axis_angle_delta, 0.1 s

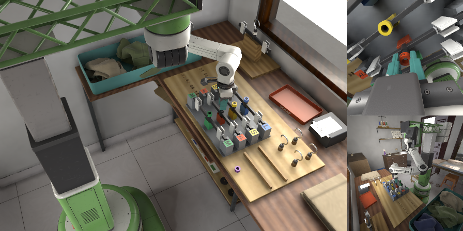R 597 30 138, 0 0 -100, -38 -92 0, 21. Base. Camera -27 -802 1223, 28 60 -75, 90 -44 -2

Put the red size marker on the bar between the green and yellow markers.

position: 0.1 0.1 -0.8; gripper: 0.0
base: 0.0 0.0 0.0
